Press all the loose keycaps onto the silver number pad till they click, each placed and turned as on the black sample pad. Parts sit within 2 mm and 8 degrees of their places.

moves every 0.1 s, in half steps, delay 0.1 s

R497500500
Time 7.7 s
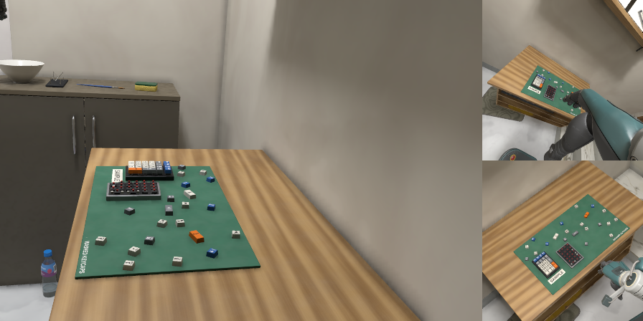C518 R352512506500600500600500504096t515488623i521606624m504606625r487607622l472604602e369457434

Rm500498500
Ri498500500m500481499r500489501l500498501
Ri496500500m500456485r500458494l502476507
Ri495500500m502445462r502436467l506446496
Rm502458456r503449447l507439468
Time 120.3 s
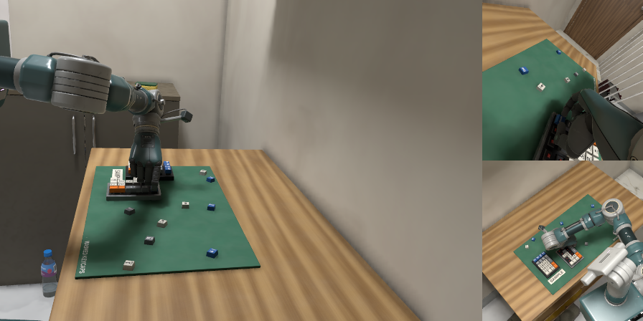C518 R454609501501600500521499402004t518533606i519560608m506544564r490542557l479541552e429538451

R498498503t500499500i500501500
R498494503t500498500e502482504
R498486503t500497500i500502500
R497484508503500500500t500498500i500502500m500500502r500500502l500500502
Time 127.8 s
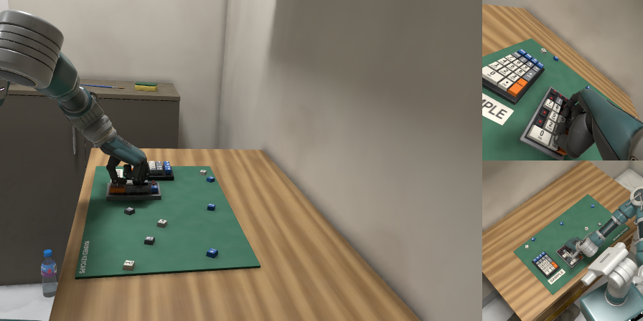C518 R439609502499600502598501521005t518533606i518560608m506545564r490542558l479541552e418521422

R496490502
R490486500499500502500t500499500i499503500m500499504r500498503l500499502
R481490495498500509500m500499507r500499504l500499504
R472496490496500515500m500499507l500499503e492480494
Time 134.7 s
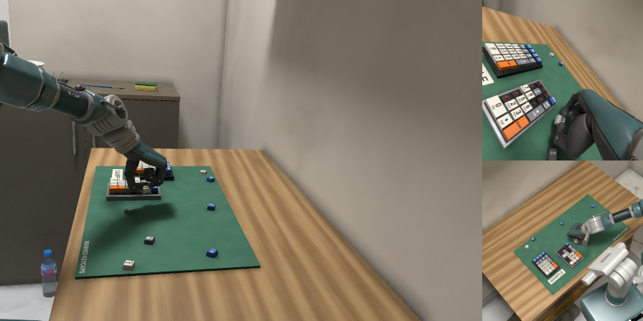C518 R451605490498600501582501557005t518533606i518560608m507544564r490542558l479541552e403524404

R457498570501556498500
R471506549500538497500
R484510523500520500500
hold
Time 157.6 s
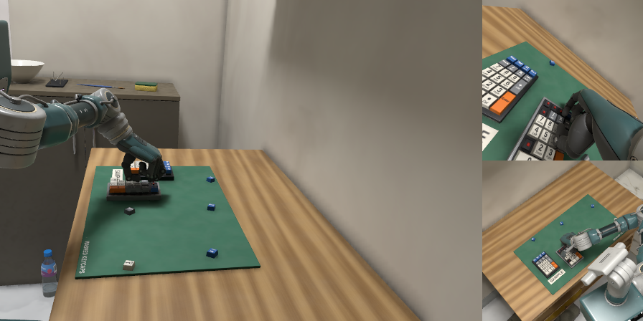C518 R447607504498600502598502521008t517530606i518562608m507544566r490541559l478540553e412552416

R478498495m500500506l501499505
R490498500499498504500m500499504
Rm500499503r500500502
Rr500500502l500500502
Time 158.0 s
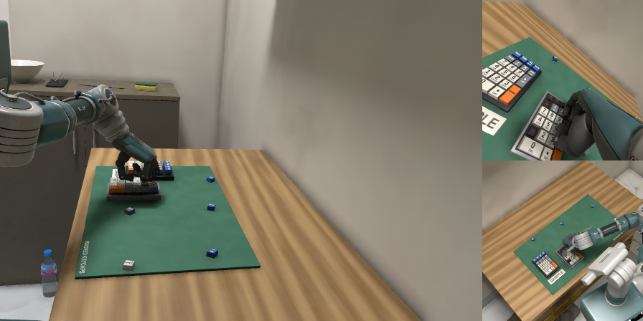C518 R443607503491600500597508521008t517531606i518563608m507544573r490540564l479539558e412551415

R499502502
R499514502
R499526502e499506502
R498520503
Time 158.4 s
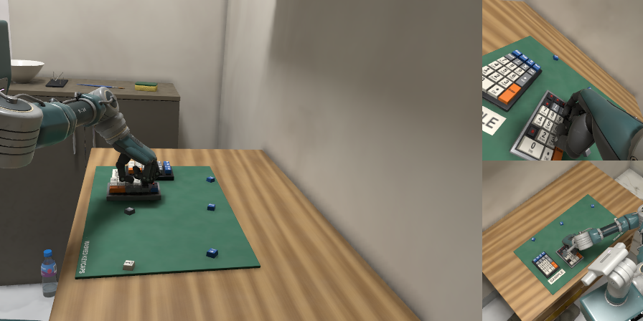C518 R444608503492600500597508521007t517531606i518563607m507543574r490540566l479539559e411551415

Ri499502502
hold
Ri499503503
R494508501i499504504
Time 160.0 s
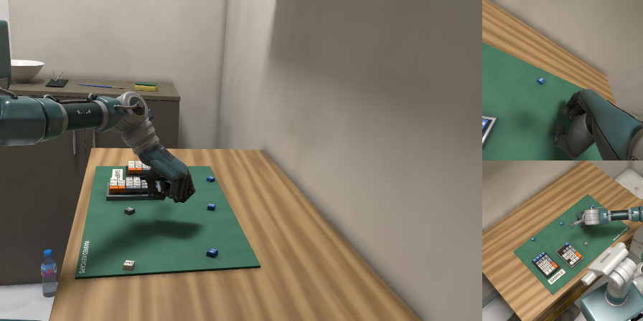C518 R468604472494600501599506492008t517531606i518564608m507543574r490540566l479539559e402545403

R572498409498524496500e493492492
R571498411498524496500
R567502413501524496500
R561512420501522496500
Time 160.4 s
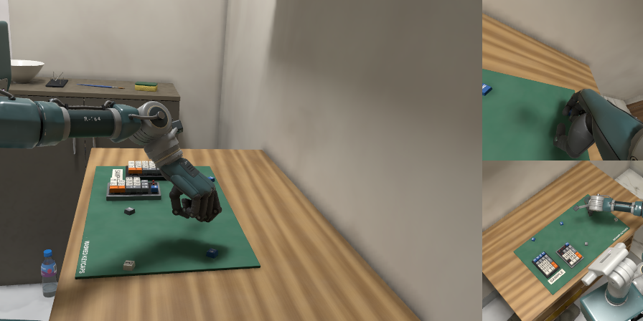C518 R486605450497600501596503471008t517531606i518564608m507543574r490540566l479539559e401544402

R546528442498518496500
R529540467498512496500
R512536489
R501524498
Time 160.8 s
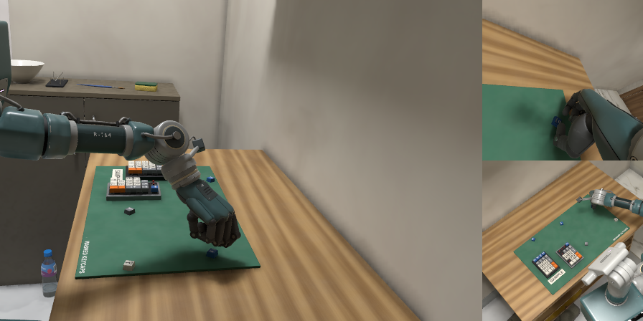C518 R496611438499600502592501461008t517531606i518564608m507543574r490540566l479539559e402547404

R498516503
R498514503
hold
hold
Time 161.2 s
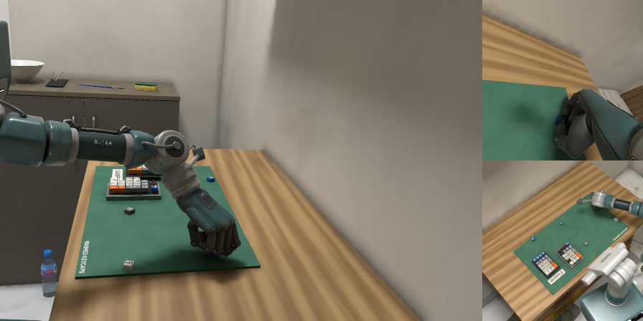C518 R496615438500600501592501461008t517531606i518564608m507543574r490540566l479539559e402549404

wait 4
R497496500
hold
R499498502
hold
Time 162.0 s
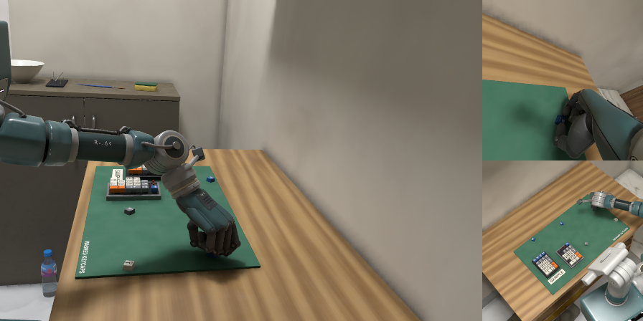C518 R496615438500600501592501461008t517531606i518564608m507543574r490540566l479539559e402549404

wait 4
Rt500504500i501495500
hold
Rt500504500i501495500
Rt500498500i500499500
Rt500501498i500497498m500500499r500500499l500500499
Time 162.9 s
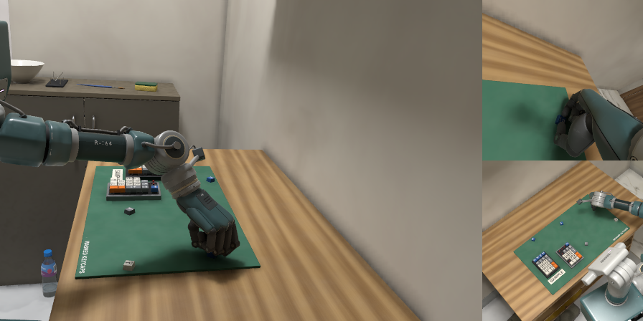C518 R496615438500600501592501461004t517533607i518560608m507543574r490540566l479539559e402549404

Rt500502498i500496498m500500497r500500497l501500497
R497494500t501504498
R497482500i501496498m500500497r500500497l501501497e501486498
R493472509500492500500m500500497r500500497l501500498
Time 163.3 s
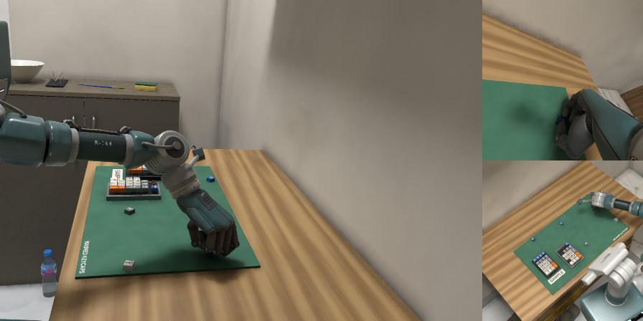C518 R496615438500600501592501461004t518533606i518560608m507543571r490540563l479539557e402549404

R486470524500480500500t500503499m500500497l500500498
R471478546500458500500m500500497r500500497l500500498
R456482572500434500500
R443488590498416499500m500500497r500501498l500501498
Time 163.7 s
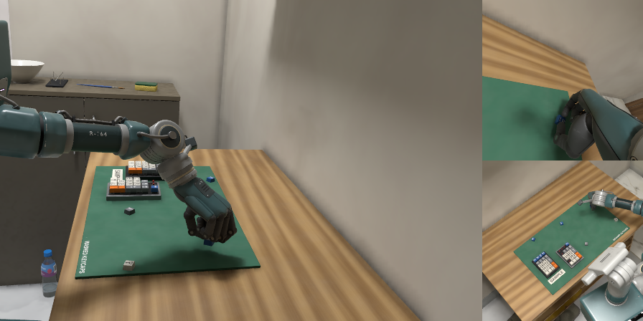C518 R493609443499600501597501476004t518533607i518560608m507543568r490540560l479539554e400546402

R440490601498410499500
R439490602500408500500e498488496
R438488604502406501500m500501499r500501499l500501499
R438488604502406501500
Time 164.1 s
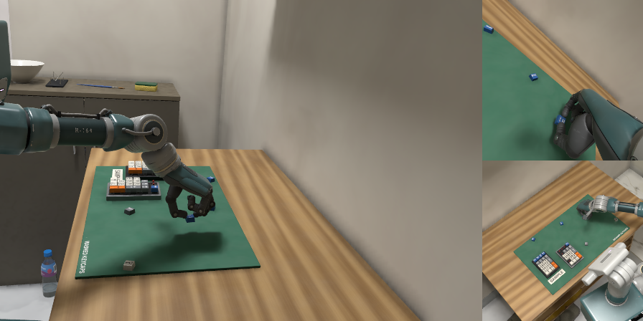C518 R481607463499600500592501538004t518533607i518560608m507543565r490541558l479540553e397544399

R438490604502406501500
R438492604502406501500
R438492604502406501500
R439492602502408501500
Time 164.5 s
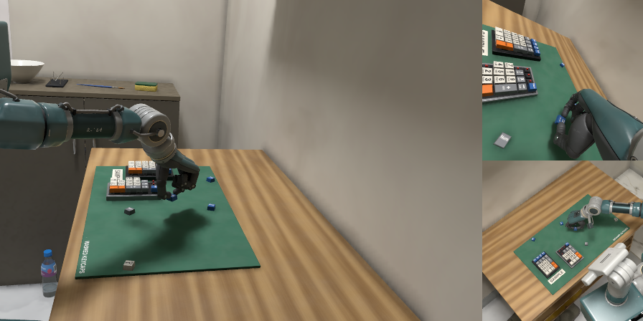C518 R468605484499600500547501588005t518532607i518560608m507544564r490542558l478541552e403545404

R441496596502412501500e553514565
R452502580502428501500e544514560
R466508555502452501500e531514548
R479510529500474503500
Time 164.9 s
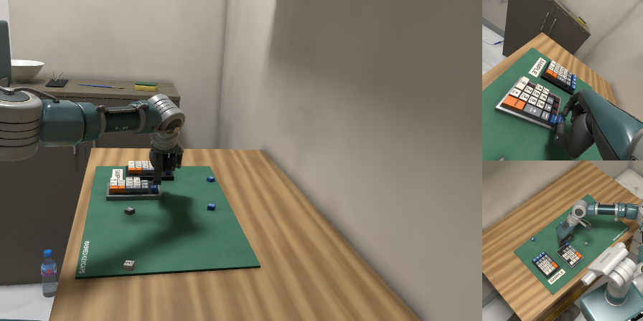C518 R457604502499600500492500600005t518532607i518560608m507544564r490542558l478541552e413548416

R491504511
R496500505500498500500
R499500502
hold
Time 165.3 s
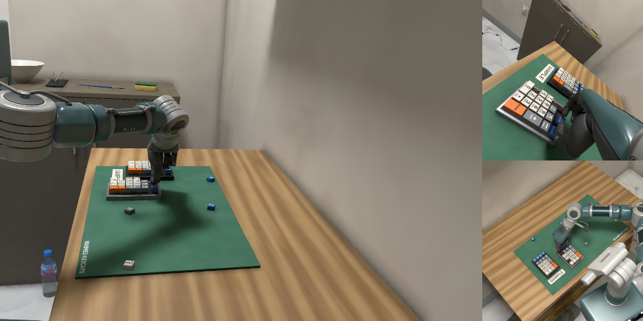C518 R454606507498600500475499597005t518532607i518560608m507544564r490542558l478541552e415550420

R499504502
R497508500500502500500t499504498
R498512499
R500514500
R499510502
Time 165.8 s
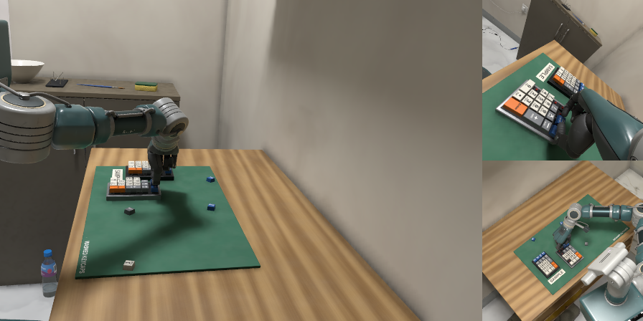C518 R454607507498600500476499597005t517533607i518560608m507544564r490542558l478541552e415551420

hold
hold
Rt501503499i500498500r499501499
hold
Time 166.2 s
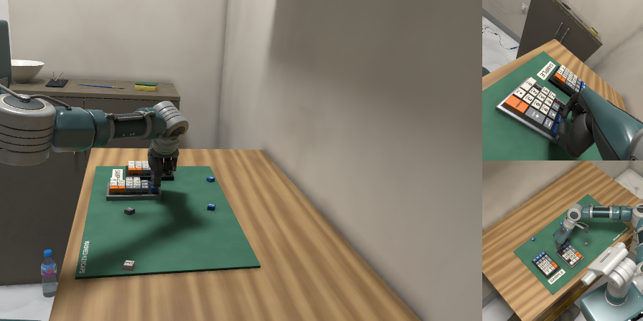C518 R454609507498600500476499597001t517535605i519556606m507544564r490542558l478541552e415551420

hold
Rt501503499i500498500
Rt501504499
hold
Rt501504499i500499500
R498500503500504500500i500499500
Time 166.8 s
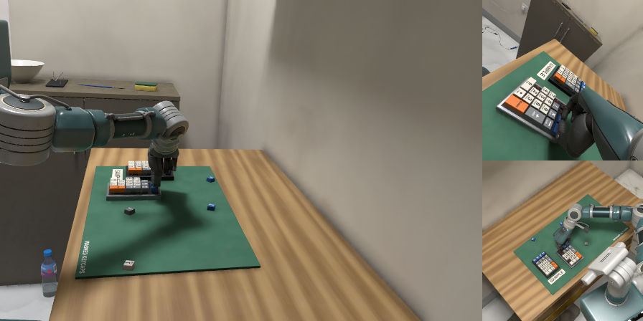C518 R454609506498600500476499597000t517536606i519553606m507544564r490543557l478541552e415551420

R498500503500516500500
R498500503500516500500
hold
Rt500504499i500499500
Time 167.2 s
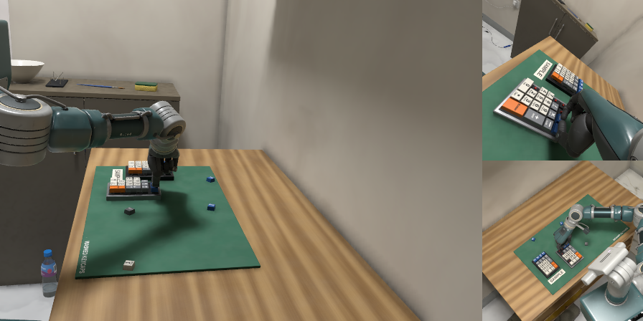C518 R455609506498600500484499599000t517536606i519553606m507544564r490543557l478541552e414551418

R499500502
Rt501504499
Rt501504499i500499500
hold
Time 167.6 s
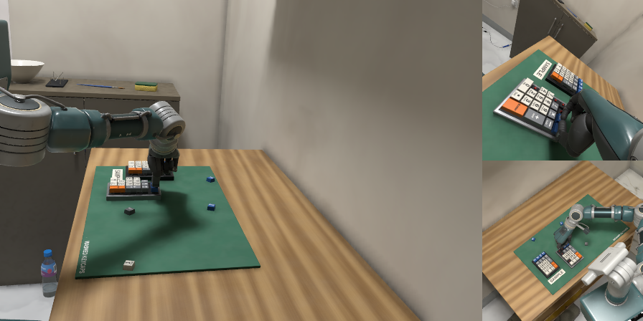C518 R455609506498600501484499599000t517537606i519552606m507544564r490543557l478541552e414551418

hold
hold
Rt501501499i500502500m500500502r500500502l500500502
R496498505t500497500i499508501m500499505r501497504l500499503
R496496505t500493500i499511501m500499508r500499504l501498506
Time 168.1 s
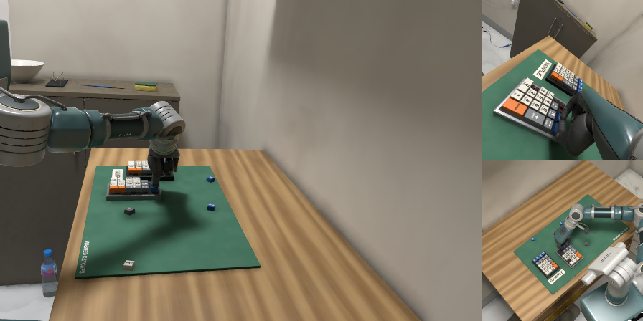C518 R455609506498600501484499599000t518537606i519553606m507544565r490542558l478541553e414551418

R499490502i499509501
R501486496498500499500t500495501m499500505r500500502l501499504
R503490487491500498500t500498500r500500502l500500502
R505496478484500498500r500500502l500500502
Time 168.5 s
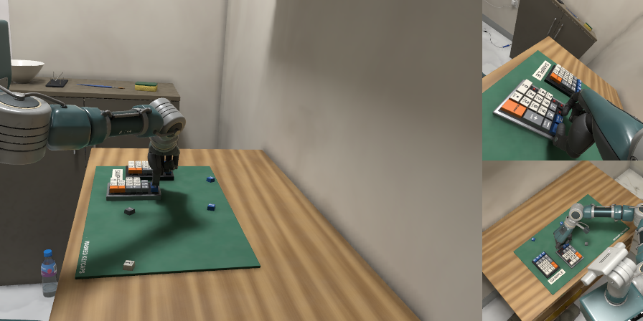C518 R455607506498600500484500599008t518530607i518563608m506543573r490541562l479539558e414550418

R502500484487500497500r500500502
Rr500500502
hold
Rr500499501
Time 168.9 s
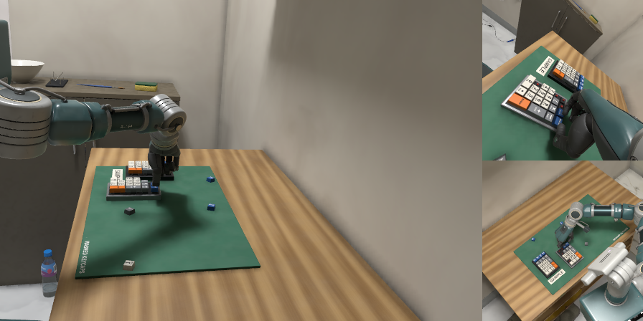C518 R456607502500600492484507598008t518530606i518563608m506543574r490541565l479539560e415548418

Rr500499501
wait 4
R499516502
R499528502
R498522503
Ri499502502
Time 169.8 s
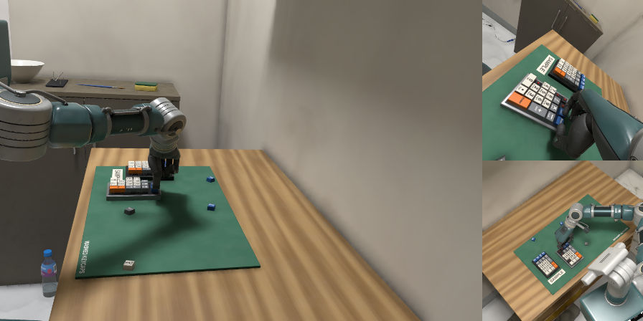C518 R456609503500600493484507599008t518530606i519562606m506543574r490540566l479539560e414550418

Ri499503503
Ri498504504
R497510498t500500501i498504505
R497498498i498505506
R501484498
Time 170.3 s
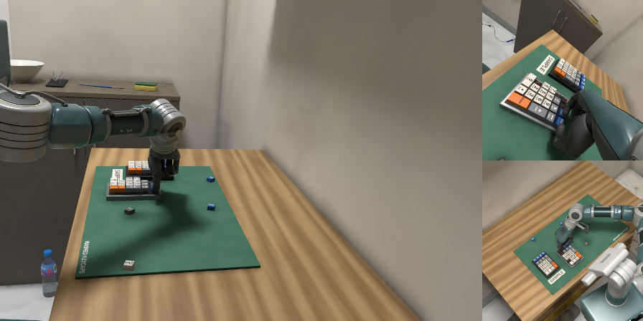C518 R456609503500600494484506599007t518530606i519561605m506543574r490540566l479539560e414550419

R512476497500504500500i498505504
R529474492500508500500i499502501
R555482485503512500500i500498498e508490509
R579492478504518498500i501497497e513496518
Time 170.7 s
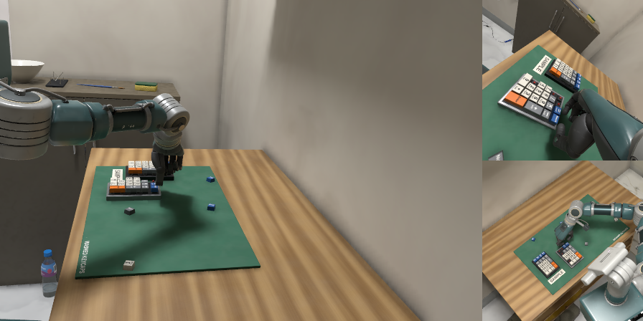C518 R459605502499600493487507599010t517530607i517567611m506543574r490540566l479539560e415548418

R592498474506520499500e516502525
R595500473506522499500
R591504475506520499500
R581510478506518499500
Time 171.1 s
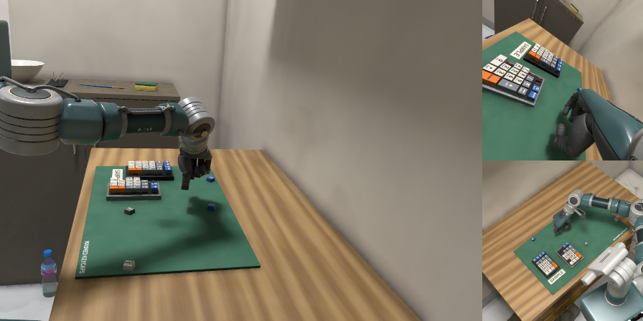C518 R478605496498600497501503600009t518530607i518564608m506543574r490540566l479539560e418548423

R559528483503514500500
R536542490501510498500
R515538497
R502524501
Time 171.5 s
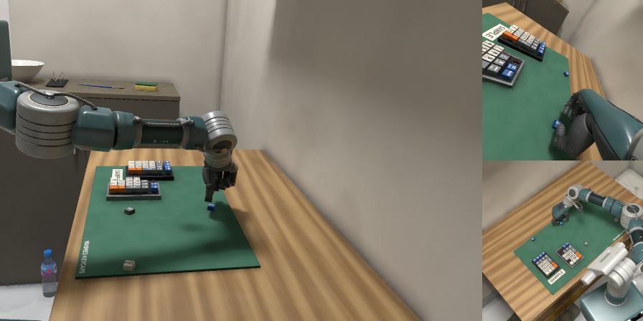C518 R492610493498600500512500599009t518530607i518564608m506543574r490540566l479539560e421552431

R498514503
R498512503
R499508502
hold
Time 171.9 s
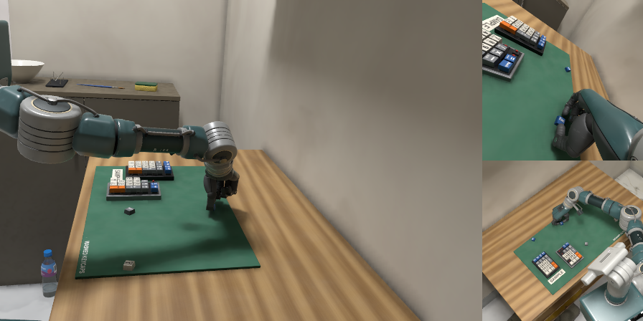C518 R492614493498600500512500599009t518530607i518564608m506543574r490540566l479539560e421554432

hold
hold
hold
R497498500
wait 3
Rt500504500i500495500
hold
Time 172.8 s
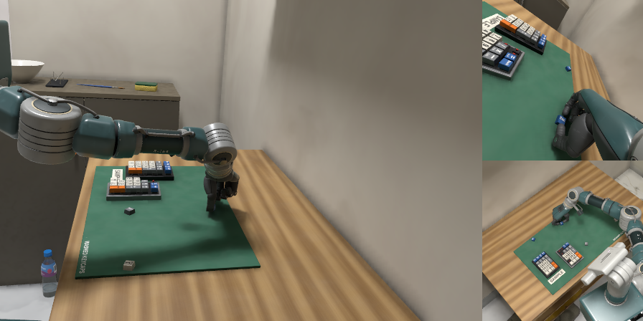C518 R493615492498600500512500599009t518530607i518564608m506543574r490540566l479539560e421554432

Ri501495500
Ri501494499
Rt500500498i500497498l500500499
Rt500502497i500496497m501500497r500500497l501500497
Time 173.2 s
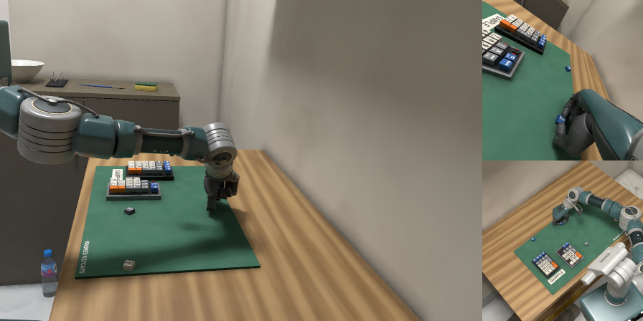C518 R493615492498600500512500599004t518532608i518560609m506543574r490540566l479539560e421554432

R496492502
R496480502t501505498i501495498m500500497r500500497
R489472507500508500500m500500497r500500497l500500497e497480485
R476470514500522500500t500504498m500500497
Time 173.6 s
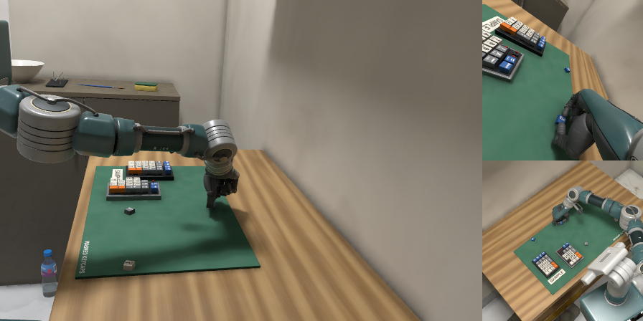C518 R492612492498600500513500599004t518532606i518560608m506543571r490540563l479539557e421554432

R459474523498534499500m500500497r500500497
R442482531498546499500m500500497r500501497l501501498
R435486537500552500500
R432488541502554501500m500501498l500501498
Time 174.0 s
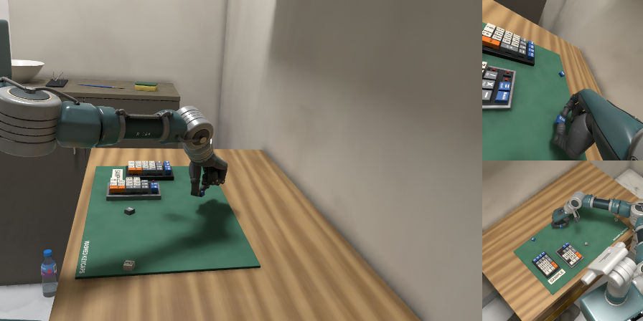C518 R483608497499600500539501592004t518532607i518560608m506543567r490540559l479540554e417548422

R432490541502554501500
R433490539502554501500m500501498r500501499l500501499e490506487
R433490539499554502500e493540499
R425492543499564502500e499564517
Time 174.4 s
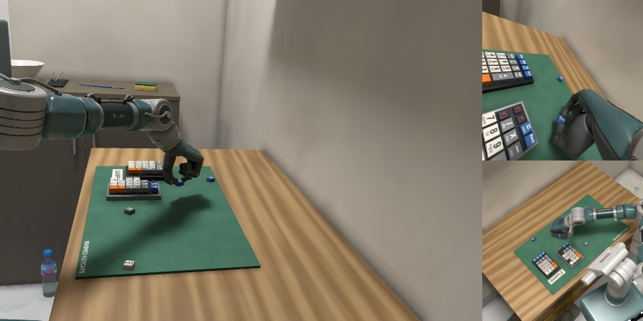C518 R469606505498600501571501570005t518532607i518560608m506544565r490541558l479541552e414544416

R415492550500574500500e512560540
R427498544501564498500
R451506530501544498500
R473510514500524500500
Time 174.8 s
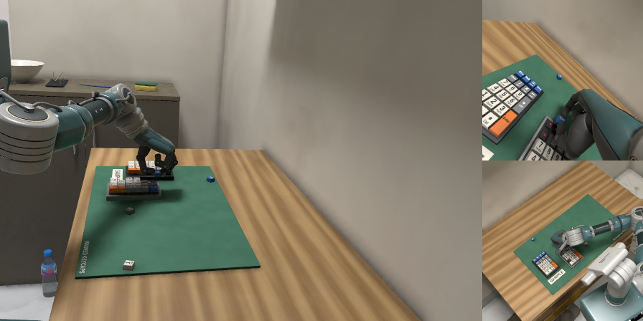C518 R453605514499600502595500532005t518532607i518560608m506545564r490541558l479541552e415556422

hold
hold
R499500502
hold
R499506502499502502500
